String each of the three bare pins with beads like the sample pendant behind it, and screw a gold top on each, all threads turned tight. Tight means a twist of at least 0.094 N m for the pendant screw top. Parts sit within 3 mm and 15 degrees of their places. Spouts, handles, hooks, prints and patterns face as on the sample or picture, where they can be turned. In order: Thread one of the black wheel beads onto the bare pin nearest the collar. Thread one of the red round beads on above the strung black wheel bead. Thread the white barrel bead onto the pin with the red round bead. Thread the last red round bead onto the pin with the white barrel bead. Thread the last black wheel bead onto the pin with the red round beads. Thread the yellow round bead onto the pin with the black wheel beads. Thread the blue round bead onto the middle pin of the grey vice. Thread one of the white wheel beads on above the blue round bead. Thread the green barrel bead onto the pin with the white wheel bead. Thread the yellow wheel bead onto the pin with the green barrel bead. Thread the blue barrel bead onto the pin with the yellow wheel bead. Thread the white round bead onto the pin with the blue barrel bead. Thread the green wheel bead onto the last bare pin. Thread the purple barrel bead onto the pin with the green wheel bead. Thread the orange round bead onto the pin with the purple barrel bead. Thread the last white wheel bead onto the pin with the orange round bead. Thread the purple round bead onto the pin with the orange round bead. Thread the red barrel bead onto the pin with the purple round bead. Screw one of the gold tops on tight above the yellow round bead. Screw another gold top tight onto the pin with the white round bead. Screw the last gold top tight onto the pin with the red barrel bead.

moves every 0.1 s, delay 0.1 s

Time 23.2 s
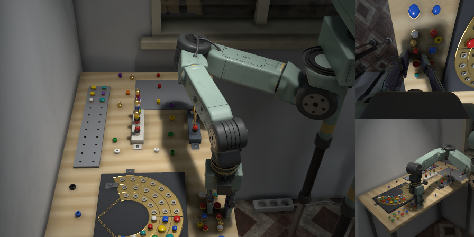C541 R528729431500600500400500501030e510672520

R500500511
R500500513
R501500514
R501500514
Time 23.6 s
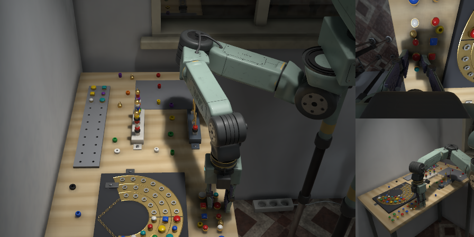C541 R528729436500600499400500501030e512673525

R500500514
R500500514
R500500514
R500500514
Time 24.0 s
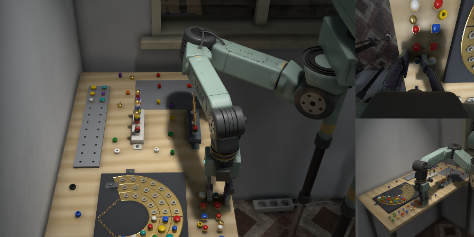C541 R529729442500600500400500501030e515673531

R500500514
R500500512
R500500510
hold
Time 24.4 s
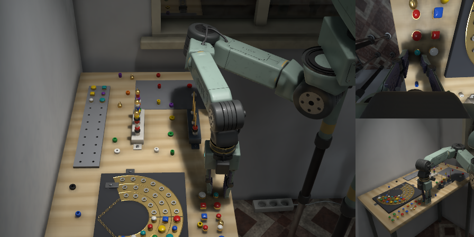C541 R528729447500600499400500501030e517674537

R500499501
hold
hold
hold
R499494500500502500500
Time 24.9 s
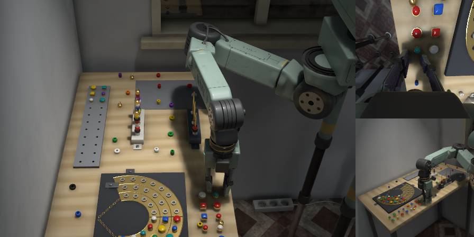C541 R528729448500600500400500501030e518674538

R498488502500505500500
R493485505500510500500
R490486508500514500497
R489492509500513500500
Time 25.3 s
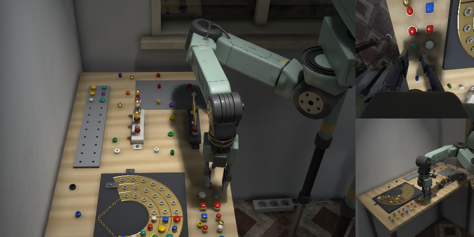C541 R527724449500600500401500511030e519672539

R491498508500510500500
R494502505
R498502502
hold
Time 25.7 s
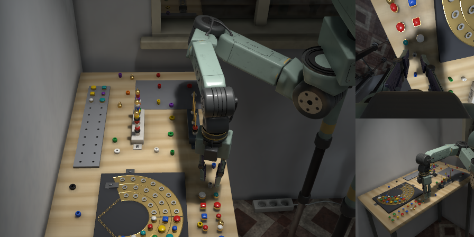C541 R523723452500600499403500523027e521671542

hold
hold
R500506500
R501512499501501500500
R501514499
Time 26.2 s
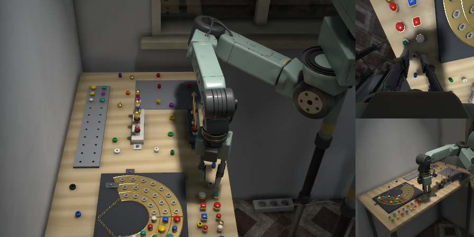C541 R524725452500600500403500522027e521671543

R500512500500500500500
R500508501
R500504500
hold
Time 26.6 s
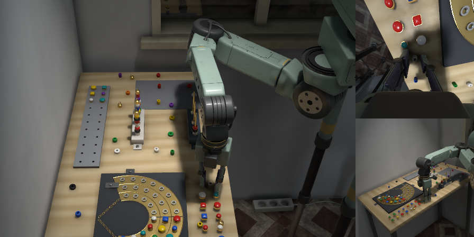C541 R524729452500600500403500523027e521673542

hold
R500500500500500500473
hold
hold
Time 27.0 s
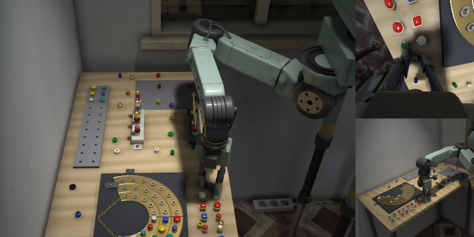C541 R524729452500600500403500523026e521673542

hold
hold
hold
hold
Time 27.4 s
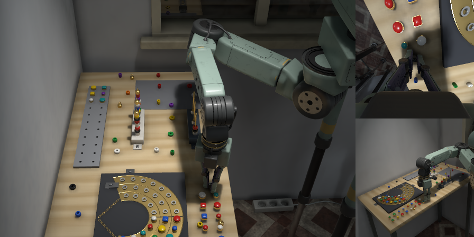C541 R524729452500600500403500523009e521673542

hold
hold
hold
R499493504500503500500
R498485508500506500500
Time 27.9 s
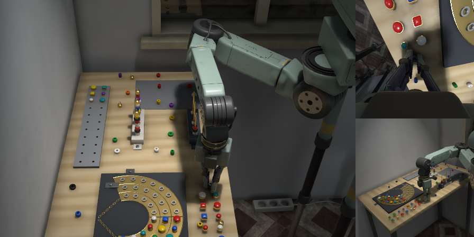C541 R524729452500600500403500523008e521673542

R497480514500512500500
R496480519500517500500
R495481523501520500500
R495481524501521500500
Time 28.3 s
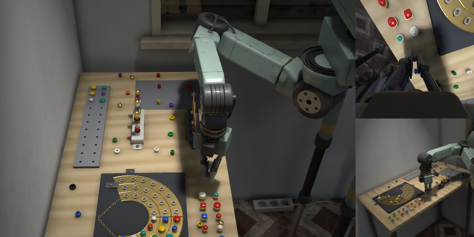C541 R523722457500600500407500538008e525670547

R495481524500520500500
R495482524500519500500e523487520
R495482524500520499500
R495481524501520499500
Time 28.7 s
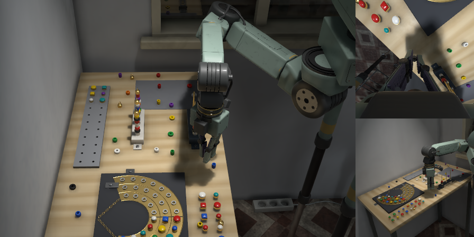C541 R521714467500600500422500562008e534665556

R495481523501520500500
R495481523500520500500
R495482524500520500500
R495482525500520500500
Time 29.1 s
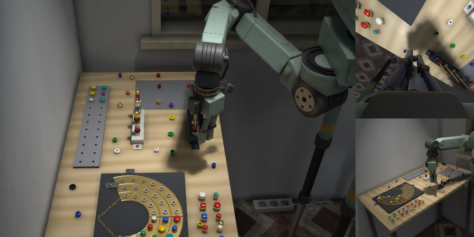C541 R518706477500600500443500582008e543660562

R495483525501520500500
R495485526501520500500
R495489527500520500500
R495494528500519500500e526495512
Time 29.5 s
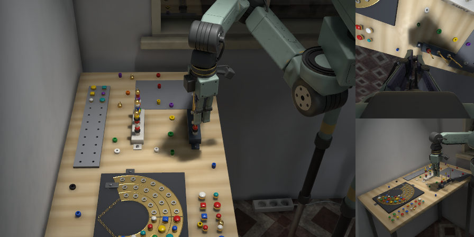C541 R516699487500600500469500595008e553657568

R495501525500517500500
R496506520501514500500
R497507511500509500500
R499505504500503500500
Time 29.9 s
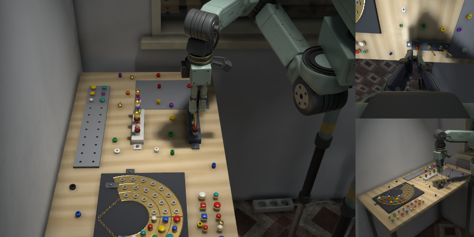C541 R514699498500600500493500600008e562656572

hold
R500501501
hold
hold
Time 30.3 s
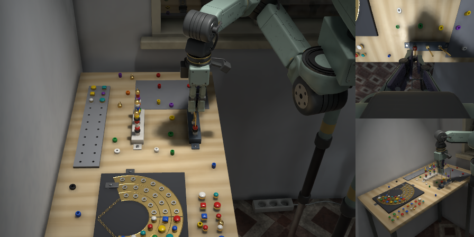C541 R514700499500600500496500600008e563657573

R500503500
R500506500
R500508500
R500508500
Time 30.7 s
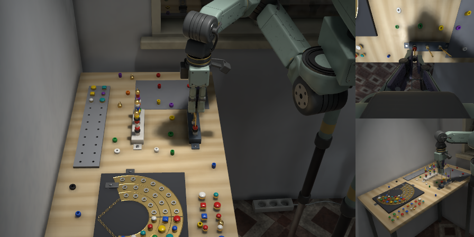C541 R514701499500600500496500600008e563658573

R500510500
R500514500
R500522500
R500527500
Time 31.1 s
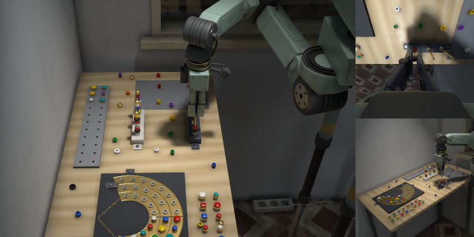C541 R514706499500600500496500600008e563660574

R500523500
R500515499
R500506499
hold
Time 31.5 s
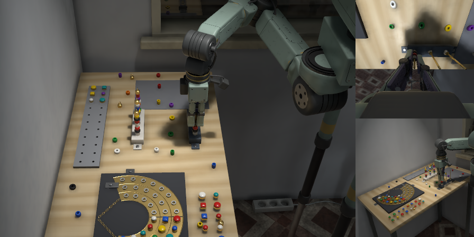C541 R514715499500600500496500600008e562664575

hold
hold
R499499500500500500519
R499498500
R500491500
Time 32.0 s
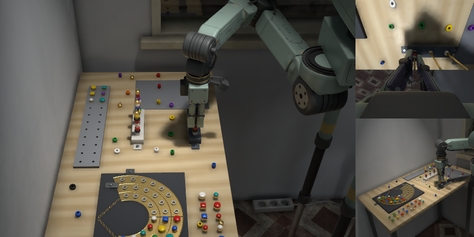C541 R514715499500600500496500600009e562664575

R501482500500501500500
R500472500500502500500e503483497
R499468502500503500500
R498471509500503500500
